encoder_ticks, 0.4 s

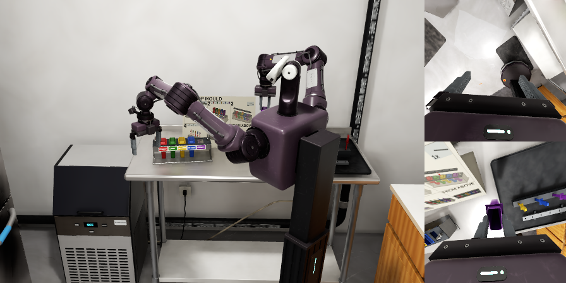R joints -31 144 12 84 -64 48 -8, 468 -420 262, -1 0 -100, -82 -57 1, 29. L joints -28 141 26 93 -75 42 123, 451 365 287, 1 3 -100, -1 -100 -3, 110. Torso joints 808. Base. Camera -905 1264 1067, 66 -62 -42, -69 -73 0
1690,3689,2189,3007,1319,2595,1957,29,1727,3657,2342,3111,1199,2521,3444,110,808,0,0,2048

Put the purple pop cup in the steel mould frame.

1791,3609,2115,3080,1302,2551,1907,0,1822,3634,2393,3257,1152,2509,3540,110,808,59,98,2182
